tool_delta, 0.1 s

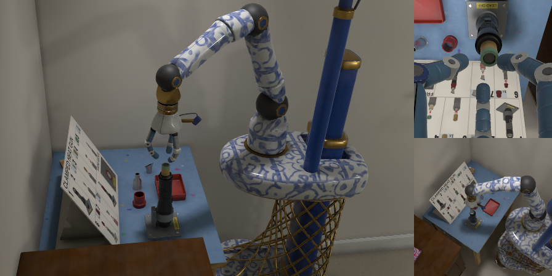R -75 750 1208, -2 100 1, -32 1 -95, 37, tips 0 -27 146, 23 13 146, -23 13 146. Base. Camera 1026, 3 49 87, 100 -7 0

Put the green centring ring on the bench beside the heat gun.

R506506520500501500500t500501500i500500500m500500500
